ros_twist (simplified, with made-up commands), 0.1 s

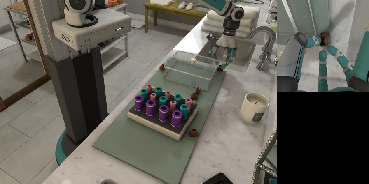R 538 525 60, 10 -19 -98, 68 73 -7, 23, tips 0 -20 147, 112 -37 129, 11 16 147, -11 15 147, -112 -36 130. Base. Camera 970 -501 672, -57 54 -62, 69 73 0

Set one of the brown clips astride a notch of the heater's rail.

twist: {linear: {x: -0.002, y: -0.003, z: -0.056}, angular: {x: 0.04, y: -0.04, z: 0.06}}
gripper: {position: 0.021}
thumb: {thumb_x: 0.000, thumb_y: 0.019, thumb_z: 0.000}
index: {index_x: 0.000, index_y: 0.000, index_z: 0.000}
middle: {middle_x: -0.011, middle_y: -0.023, middle_z: -0.001}
ring: {ring_x: 0.009, ring_y: -0.009, ring_z: -0.005}
little: {little_x: 0.000, little_y: 0.000, little_z: 0.000}
cmd_vel: {linear: {x: 0.000, y: 0.000}, angular: {z: 0.00}}
